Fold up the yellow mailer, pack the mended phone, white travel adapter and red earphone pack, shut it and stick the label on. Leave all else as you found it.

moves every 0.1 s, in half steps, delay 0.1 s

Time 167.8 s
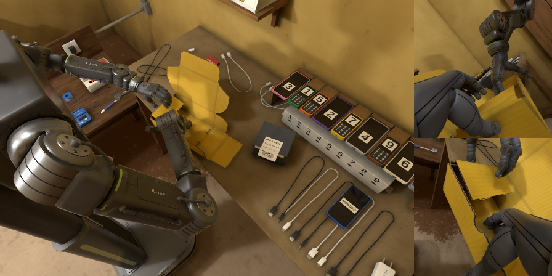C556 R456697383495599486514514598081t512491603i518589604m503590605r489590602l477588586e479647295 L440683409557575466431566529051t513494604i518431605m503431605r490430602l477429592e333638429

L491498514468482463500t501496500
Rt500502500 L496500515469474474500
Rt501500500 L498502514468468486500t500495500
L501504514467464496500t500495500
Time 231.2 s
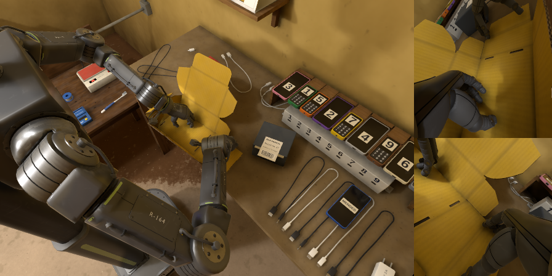C556 R495698362487599497551510586081t513489603i518586605m503593605r490589603l477588586e484636270 L458698396492600505400492497036t513482605i518428606m503439605r490439602l477437592e382631439

R477508481r500501500 L484514494501508506500i500514499
R492504491i500504499 L492522501i500514499
R501494496 L496528505i500514498
R505476494 Li500514498
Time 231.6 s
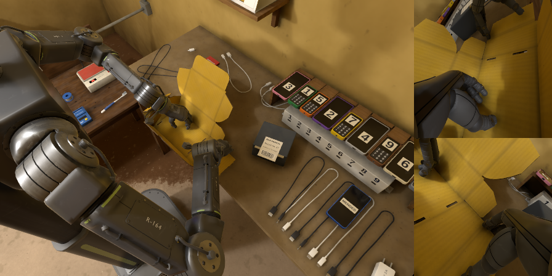C556 R491698359486599498555510583081t513489603i517586605m505588606r490589603l477588586e482636267 L456698395492600506400492503033t513482605i519434606m503439605r490439602l477437592e381630440

R505456491m499490501 Li499512498
R505440488m499495500 Li499510499
R502430488m499508499 Li499508500
R500428487m499512498 L486524504i499508500m501498501
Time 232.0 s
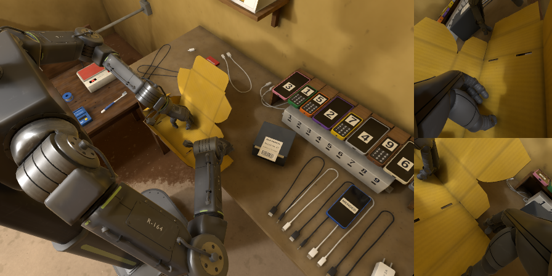C556 R492693358485599496555512583081t513489603i518588604m505577607r490590603l477588586e483634266 L457699395493600505400492504029t513482605i519441604m503441605r490439602l477437592e381631440

R499434489 Li498507500
R498454493m499506499
Li498506500
hold
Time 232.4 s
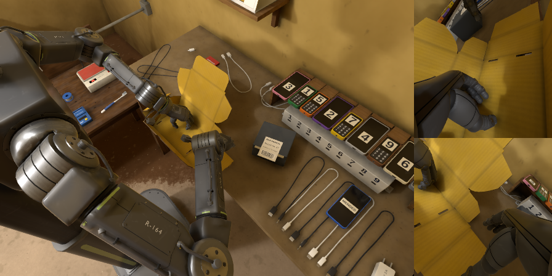C556 R492682356485599496555512582081t513489603i518589604m504589606r490590603l477588586e486628263 L457699395493600505400493504029t513482605i518442605m504440605r490439602l477437592e381631440

Li499505501
Lm500498501
Li499504501
Lm500498500
Li499503500
hold
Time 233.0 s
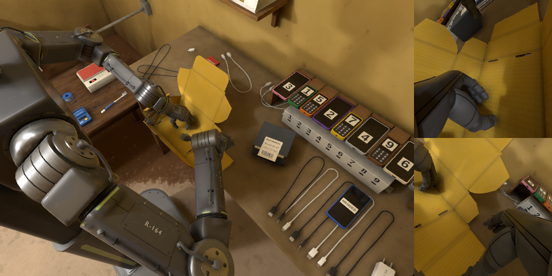C556 R492682355484599496555512583081t513489603i518589604m503590606r490590603l477588586e486628263 L457698395493600505400493504030t513482605i518442605m504438606r490439602l477437592e381631440

R499500504 Li499502500m500501500
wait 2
Li499501501m499502500
hold
Li499500501
hold
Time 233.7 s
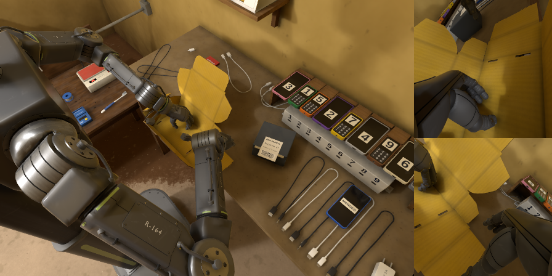C556 R492682356484599496555512583081t513489603i518589604m503590606r490590603l477588586e486628264 L457698395493600505400493504029t513482605i517441605m503440605r490439602l477437592e381631440

hold
Li499500501
Li500499501m501499500
hold
hold
Li499499501
hold
Li499498501
hold
hold
hold
Li499498502
Lm499501500
Li499497502
hold
hold
Lm501500500
Li500496501
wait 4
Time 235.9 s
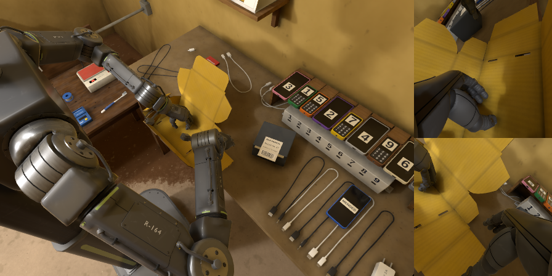C556 R492682356484599496555512583081t513489603i518589604m503590606r490590603l477588586e486628263 L457698395493600505400493504030t513482605i517440605m504440605r490439602l477437592e381631440

hold
hold
Li499496502
hold
hold
Li499495501
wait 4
Li500495502
hold
hold
hold
R465492495514498496500
R429484488528496492500 Li500494501
R400478482540494489500
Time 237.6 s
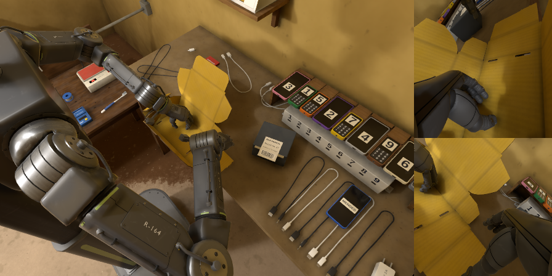C556 R489681355486599501555507583081t513489603i518589604m503590606r490590603l477588586e484627260 L457698395493600505400493504030t513482605i518440605m504440605r490439602l477437592e381631440

R385476482546492489500
R379486495547492490500e441508443 Li499494502
R378498515547494490500e426540461 Li499494502
R383518540543496492500
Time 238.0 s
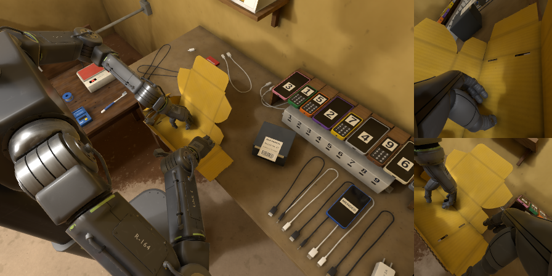C556 R473678354492597522552485584081t513489603i518589604m503590606r490590603l477588586e478627252 L457699395493600505400493504030t513482605i518439605m504440605r490439602l477437592e381631440

R392530558538498492500
R415536570534500494500
R442534572529500493500
R477522564524502494500
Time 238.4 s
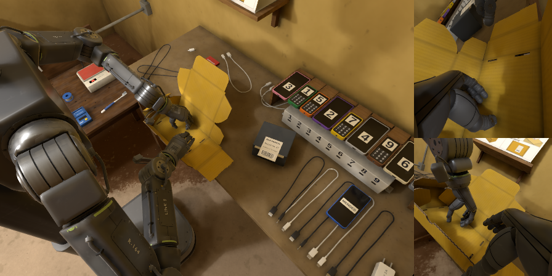C556 R458682362495591542550466580081t513489603i518589604m503590606r490590603l477588586e464640252 L457698395493600505400493504030t513482605i518439605m504440605r490439602l477437592e381631440

R506510555516502493500
R526498547508502494500
R532492540500502494500
R524498528486494498500
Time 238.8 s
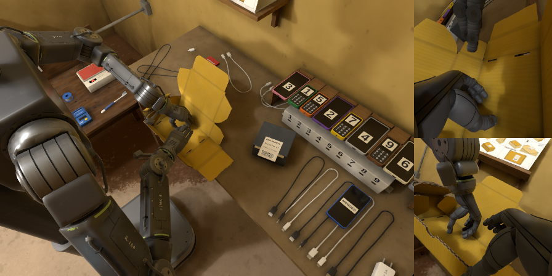C556 R458684372500587549549457576081t513489603i518589604m503590606r490590603l477588586e457648258 L457698395493600505400493504030t513482605i518439605m504440605r490439602l477437592e381631440

R513508516473486501500
R501518506463478503500 Li500495502
R493524499458474504500t499502501
R487526494458472504500
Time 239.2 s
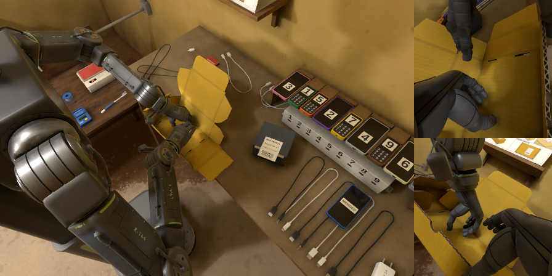C556 R459685373496593537544468584081t514489603i518589604m503590606r490590603l477588586e465647263 L457698395493600505400493504030t513482605i518439605m504440605r490439602l477437592e381631440

R487528494456472505500
R490528494455472504500
R493526496456470502500t499501500
R500524497456470500500
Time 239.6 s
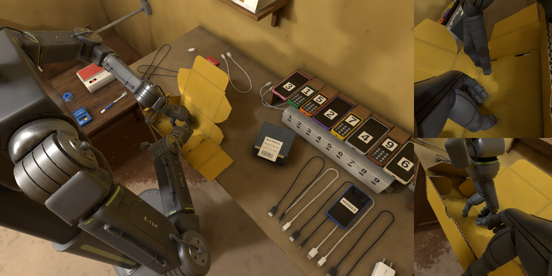C556 R457690371490599514531490595081t513490603i518589604m503590606r490590603l477588586e474644270 L457698395493600505400493504030t513482605i518440606m504440605r490439602l477437592e381631440

R504524498457468498500
R507524501459468497500
R509524502461470496500
R506528502471478497500e523492548
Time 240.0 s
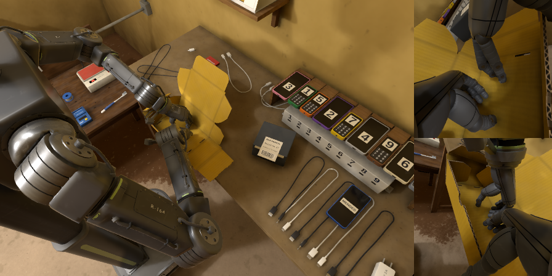C556 R458694370492599487513514598081t513490603i518589604m503590606r490590603l477588586e482642281 L457698395493600505400493504030t513482605i518440606m504440605r490439602l477437592e381631440

R504532501483486499500t499500500e511498530
R503536503 Li499494501
R502536501t500501500
R501536498
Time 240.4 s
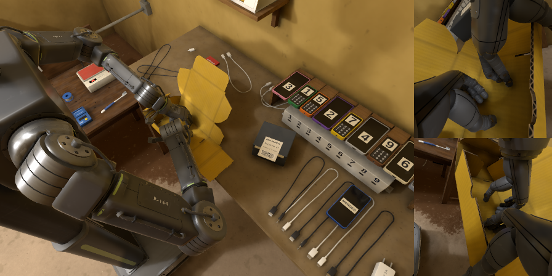C556 R458697370494598481507519598081t512489603i518589604m503588604r490590603l477588586e484642285 L456698395493600505400493504031t513482605i517438606m504440605r490439602l477437592e381631440

Rt500503500
Rm501503502 Li500497501
Rt500503500
R503528497
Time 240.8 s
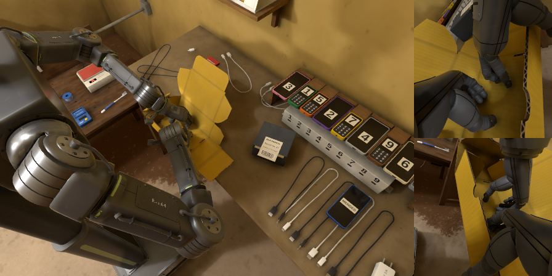C556 R458697370495599484507516598081t513492603i518589604m503587603r490590603l477588586e483642284 L456698395493600505400493504031t513482605i517438606m504440605r490439602l477437592e381631440

Rm501504503
Li500498501
Rm502505504
Rm502506504
Rm502507504 L495516509t500505500i500493500m500495500r500495500l500495500
R503532497 L496494507501494508500t500509500i500488500m500491500r500491500l500494500
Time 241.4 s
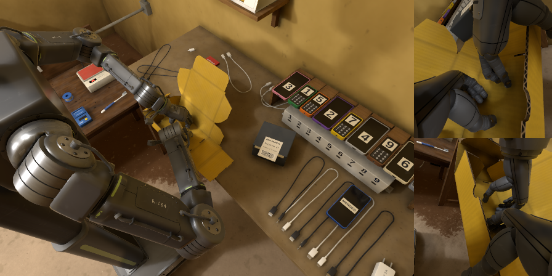C556 R458697370495599485507515599081t513493603i518589604m503587605r490590603l477588586e483642283 L456698395493600505400493504031t513482605i517438605m504440605r490439602l477437592e381631440

Rm502508502 L496466507501492508500i500487500l500494500
Rm502509502 L496434507498492506500i500488500l500495500e505466519
R501534496m502511501 L495406503495494503500i500498500
L488392505492498504500i500504500
